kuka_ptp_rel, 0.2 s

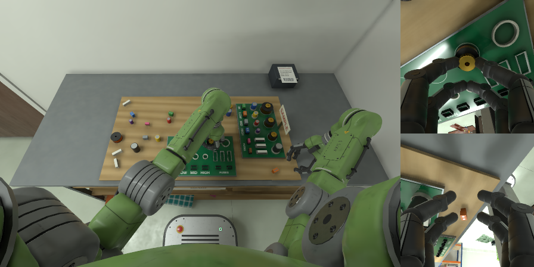R joints 41 -27 91 32 129 150 -121, 354 -378 62, -12 32 -94, -93 -36 0, 29, tips 18 -23 147, 18 22 146, -18 22 146, -18 -23 146. L joints -33 -10 84 21 42 -122 134, 443 -39 53, -6 3 -100, -51 -86 0, 19, tips 19 17 146, 18 -18 146, -18 -6 141, -18 6 141. Torso joints 709. Base. Head 0 60. Camera 99 -1 738, 50 0 -87, 0 -100 0

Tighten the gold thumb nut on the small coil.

R: PTP_REL {A1 -0.01, A2 -0.46, A3 2.52, A4 -2.08, A5 0.07, A6 -0.08, A7 0.08}
R: GRIP(29.5)
L: PTP_REL {A1 0.07, A2 0.70, A3 -2.70, A4 4.29, A5 0.52, A6 -3.45, A7 -23.02}
L: GRIP(4.3)
L: SET_thumb({thumb_x -0.9, thumb_y 1.5, thumb_z 1.0})
L: SET_index({index_x 0.0, index_y -0.6, index_z 1.1})
L: SET_middle({middle_x 0.0, middle_y -2.5, middle_z 2.0})
L: SET_ring({ring_x 0.0, ring_y 3.0, ring_z 1.5})
SET_torso({t1 -6.6})
